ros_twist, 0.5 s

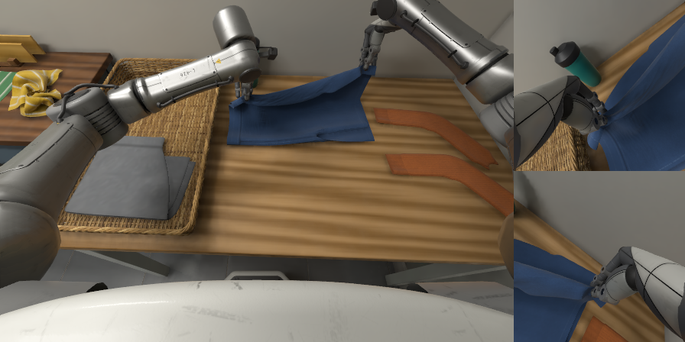R 780 -342 929, -22 0 -98, 98 0 -22, 0, tips 17 40 135, 26 54 136, 10 56 136, -11 52 132. L 696 32 878, -18 0 -98, -98 1 18, 0, tips 17 -42 134, 25 -58 136, 6 -58 136, -11 -51 131. Base. Head 0 58. Camera 126 -2 1346, 52 0 -85, 0 -100 0

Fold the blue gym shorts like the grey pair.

right_twist: {linear: {x: 0.042, y: -0.001, z: -0.096}, angular: {x: 0.00, y: 0.12, z: 0.00}}
right_gripper: {position: 0.000}
right_thumb: {thumb_x: 0.000, thumb_y: 0.000, thumb_z: 0.000}
right_index: {index_x: 0.000, index_y: 0.000, index_z: 0.000}
right_middle: {middle_x: 0.000, middle_y: 0.000, middle_z: 0.000}
right_ring: {ring_x: 0.000, ring_y: 0.000, ring_z: 0.000}
left_twist: {linear: {x: 0.024, y: 0.001, z: -0.053}, angular: {x: 0.01, y: 0.17, z: 0.00}}
left_gripper: {position: 0.000}
left_thumb: {thumb_x: 0.000, thumb_y: 0.000, thumb_z: 0.000}
left_index: {index_x: 0.000, index_y: 0.000, index_z: 0.000}
left_middle: {middle_x: 0.000, middle_y: 0.000, middle_z: 0.000}
left_ring: {ring_x: 0.000, ring_y: 0.000, ring_z: 0.000}
cmd_vel: {linear: {x: 0.000, y: 0.000}, angular: {z: 0.000}}
head: {pan: 0.00, tilt: 0.00}
